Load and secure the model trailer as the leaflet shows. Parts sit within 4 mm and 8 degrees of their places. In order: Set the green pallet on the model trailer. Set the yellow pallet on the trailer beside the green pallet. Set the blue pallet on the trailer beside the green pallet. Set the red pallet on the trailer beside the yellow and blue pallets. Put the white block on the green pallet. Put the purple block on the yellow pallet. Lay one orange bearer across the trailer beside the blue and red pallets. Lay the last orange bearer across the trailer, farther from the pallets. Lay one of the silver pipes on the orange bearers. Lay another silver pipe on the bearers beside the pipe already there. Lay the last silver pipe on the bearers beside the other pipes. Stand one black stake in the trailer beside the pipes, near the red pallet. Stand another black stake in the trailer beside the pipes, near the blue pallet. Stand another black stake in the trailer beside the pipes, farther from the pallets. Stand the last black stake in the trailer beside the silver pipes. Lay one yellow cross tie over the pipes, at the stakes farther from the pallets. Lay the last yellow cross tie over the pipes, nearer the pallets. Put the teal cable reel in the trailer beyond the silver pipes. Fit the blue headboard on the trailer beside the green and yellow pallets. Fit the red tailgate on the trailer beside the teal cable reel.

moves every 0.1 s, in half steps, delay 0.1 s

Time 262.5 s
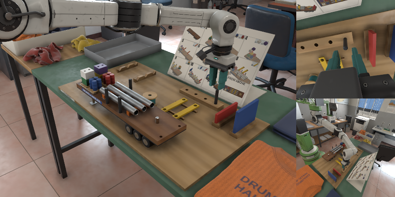C531 R561623481499600499564500423030e481551468

hold
hold
R501512503
R500526504
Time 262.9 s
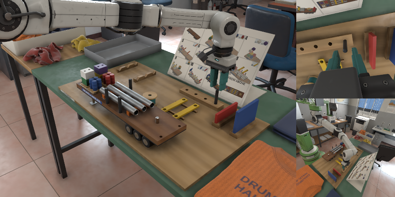C531 R562624481500600500564500423030e481551468

R501534503
R500530500
R501518498
R500506500
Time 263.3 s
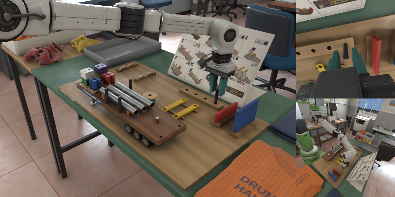C531 R562630482500600500564500423030e483554465

hold
R500500500500500500470
hold
hold
hold
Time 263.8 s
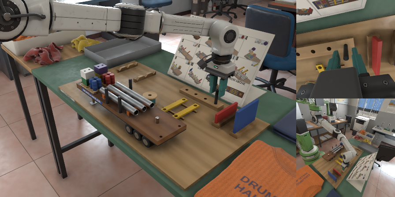C531 R562630482500600500564500423030e483555465

hold
hold
hold
hold
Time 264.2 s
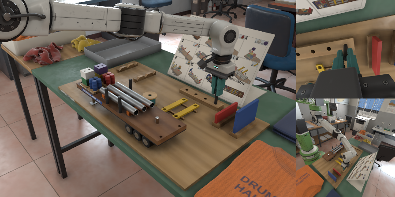C531 R562630482500600500564500423011e483555465

R498496499
R498488499
R500476500
R500466500
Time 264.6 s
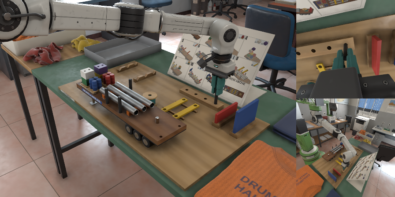C531 R562628482500600500564500423011e482554466

R498458499e491472516
R480456496
R460456493
R434462488
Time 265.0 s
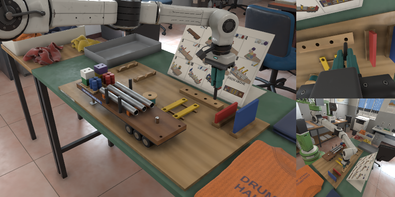C531 R558619481500600500564500423011e476548474

R415464486
R403470485e404486567
R401476484
R402478482499500502500
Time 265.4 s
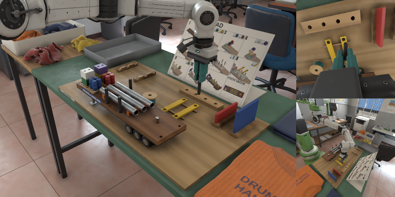C531 R539613478501600500564500423011e457546488

R402478482
R399478483e413490534
R399478483e413486530
R402478482e415486524
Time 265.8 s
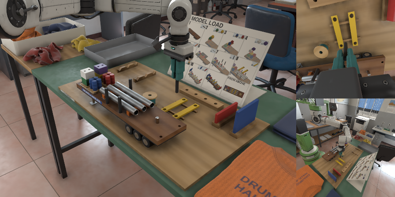C531 R517608474500600501564500423011e438544495

R403480483
R409484485
R420490485
R438500488
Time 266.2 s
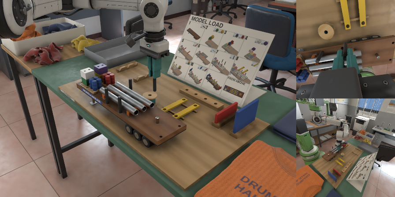C531 R498605471500600500564500423011e421543498

R458510492
R478514496
R492512499
R500506500
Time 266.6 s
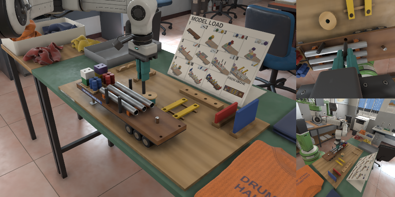C531 R493608470500600500564500423011e415544498

hold
hold
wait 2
R500516500e500500500
R500530500
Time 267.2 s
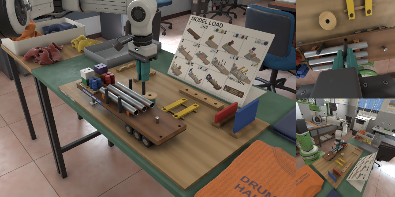C531 R493608470500600500564500423011e416544498

R500534500
R501528498
R500520500
R500516500
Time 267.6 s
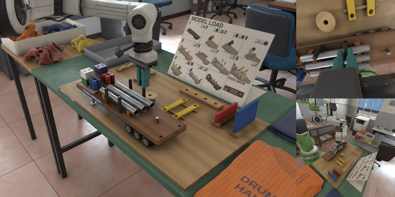C531 R493615470500600500564500423011e416548498

R500520500
R500524500
R500516500
hold
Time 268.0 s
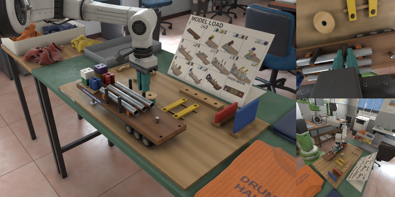C531 R493619470500600500564500423011e416550497

hold
R500502500500500500511
hold
hold
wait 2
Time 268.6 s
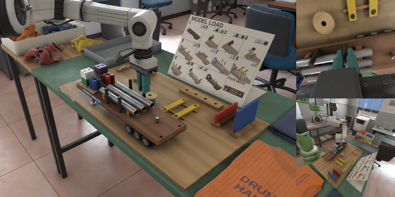C531 R493620470500600500564500423021e416551497

hold
R498494499
R498484499
R500474500
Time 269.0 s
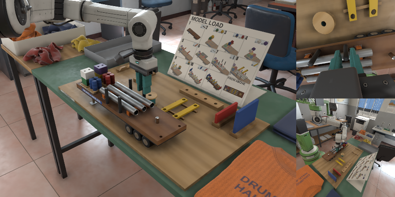C531 R493619470500600500564500423022e416550498

R500466500
R509462499
R523462501e525474503
R549480502500500500518
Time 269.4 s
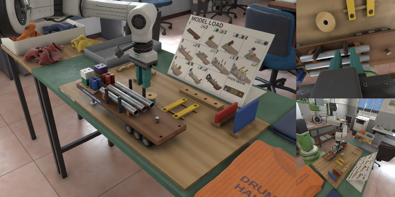C531 R494612470500600500564500423022e418546498

R573510501
R588538501
R594554501
R592564502e586530474
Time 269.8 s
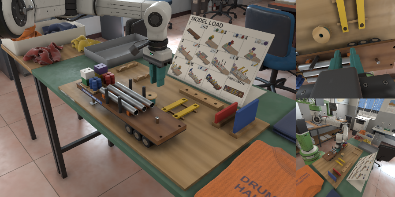C531 R510615470500600500564500423031e434550495

R588572501e579534469
R575572502e569536467
R559570502e556536468
R540560501e536530475
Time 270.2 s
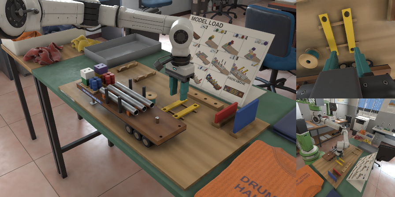C531 R527630471499600500564500423040e450557489

R522546500
R508528501
hold
hold
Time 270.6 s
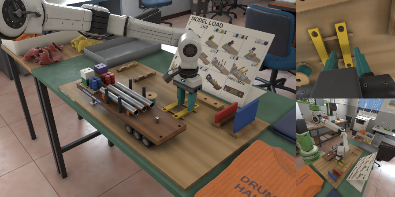C531 R531638471500600500564500423040e453560486

hold
R499508502
R501518503
R502522501
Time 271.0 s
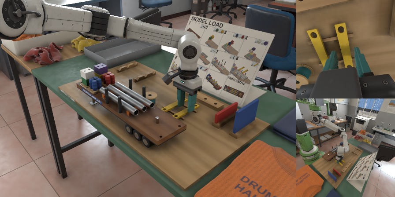C531 R531640471500600500564500423040e453561486

R500520500
hold
R500504500
hold
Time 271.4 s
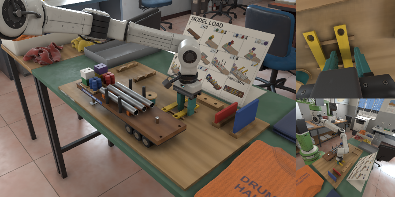C531 R532643471500600500564500423040e453563485

R501498498500500500460
hold
R500498500
hold
hold
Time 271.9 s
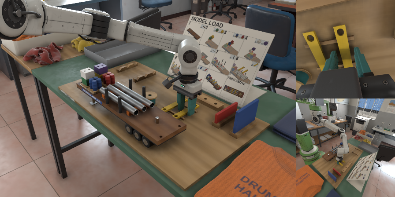C531 R532643471500600500564500423037e453563485

hold
hold
hold
R500490500
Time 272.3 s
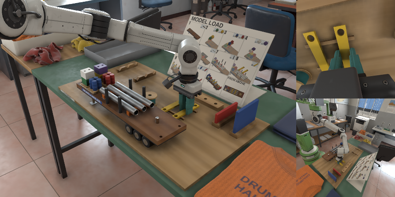C531 R532643471500600500564500423021e453563485

R500474500
R494452498
R483430495e483460521
R465418495e467452530
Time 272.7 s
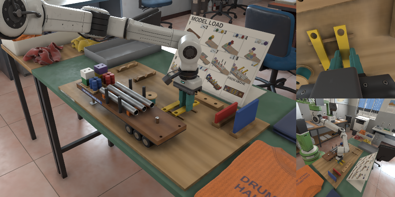C531 R531636471500600500564500423021e451558488

R444420488e451456532
R426430486e435464532
R416438484
R410446481
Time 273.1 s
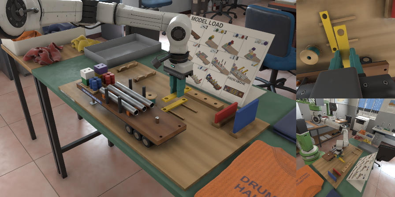C531 R518620469501600500564500423021e438550494

R407452480
R404460481e418478517
R402466480e418478512
R409478481e422484507
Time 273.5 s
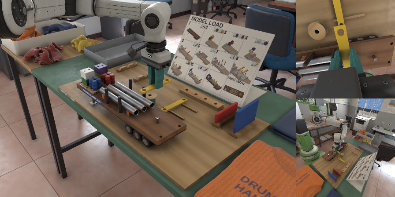C531 R498610465501600500564500423021e421545498

R421494483
R442508488
R466520493
R486520497
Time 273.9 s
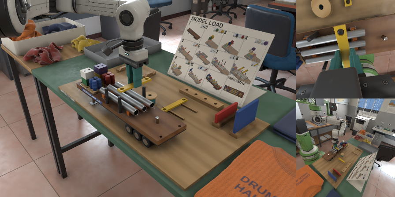C531 R484610462500600500564500423021e409546498

R496510499
hold
hold
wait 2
R500508500
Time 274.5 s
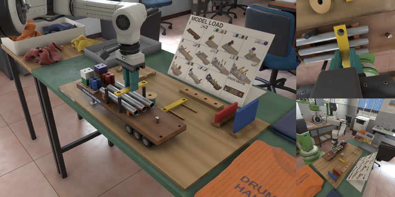C531 R482612461500600500564500423021e409547498

R500516500
R500518500
R501514498
R501520498
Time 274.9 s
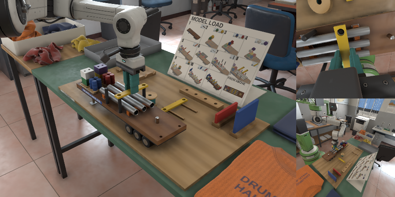C531 R483615461500600500564500423021e409549498

R500528500
R500530500
R500526500
R500516500e500502500
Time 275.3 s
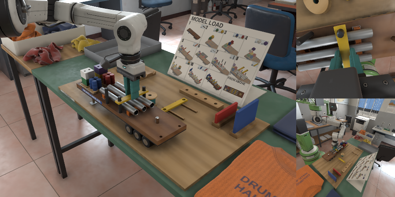C531 R483621461500600500564500423021e409552497

hold
hold
R498502499500498500511
hold
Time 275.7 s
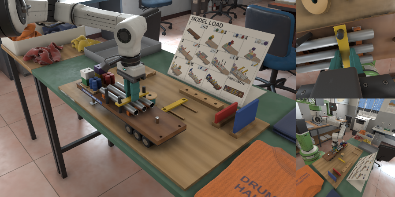C531 R483622461500600500564500423021e409552497

hold
hold
hold
R500500500
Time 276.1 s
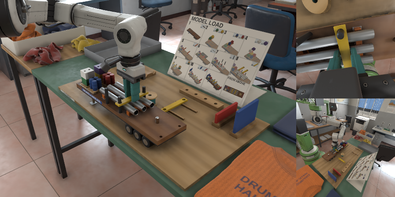C531 R482622461500600500564500424032e409552497

R500496500
R500482500
R502464501
R514450508
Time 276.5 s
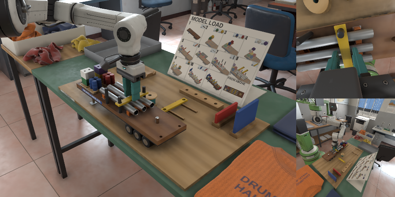C531 R483618461500600500565500424032e409550497

R532448517500500500508
R559462530
R581482541e564484502
R592502550e572492499
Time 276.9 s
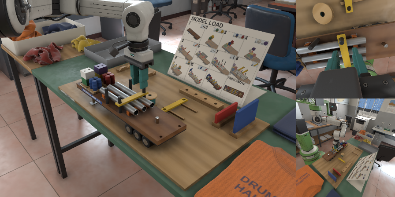C531 R494611467500600500565500424038e418546498

R594516550
R591532547
R582548543
R567568538
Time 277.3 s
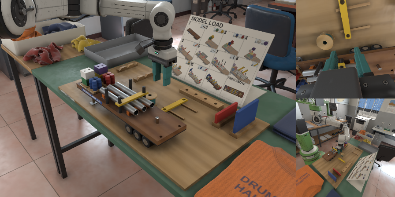C531 R513617478499600499565500424040e433549496

R553582528e549538479
R534584518e533536481
R518576509503502499500
R507558505
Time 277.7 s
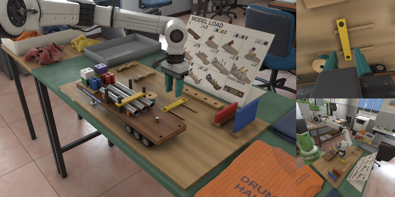C531 R521633482499600500564500423040e441557492

R502540501
R500520500
hold
hold
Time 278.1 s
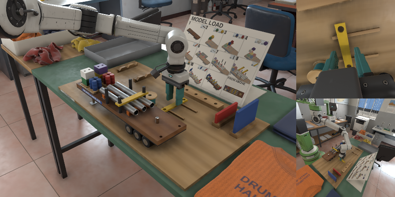C531 R522639482500600500564500423040e442560490

hold
R499506502
R501516503
R502522501
R500518500
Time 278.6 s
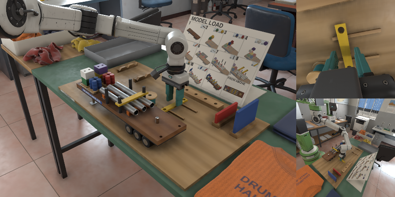C531 R522641483500600500564500423040e443562490

R498510499
R498504499
hold
R500500500500500500460
